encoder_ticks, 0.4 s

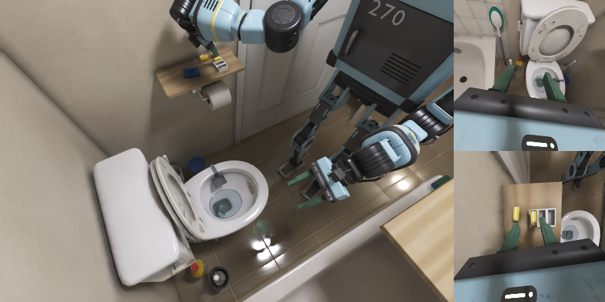R joints 77 -13 83 83 85 98 109, 358 -488 946, -44 0 -90, 1 100 -1, 40. L joints 16 -6 -7 102 12 -63 159, 521 112 883, 70 -33 -64, -43 -90 -1, 60. Torso joints 517. Base. Camera 806 150 1505, -31 -39 -87, -77 64 -1
2925,1905,2998,2996,3019,3164,3293,40,2226,1983,1966,3209,2181,1333,3860,60,517,0,0,2048

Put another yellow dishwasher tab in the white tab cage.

2907,1904,2946,2920,2997,3082,3100,40,2226,1983,1966,3210,2181,1332,3860,60,517,0,0,2048
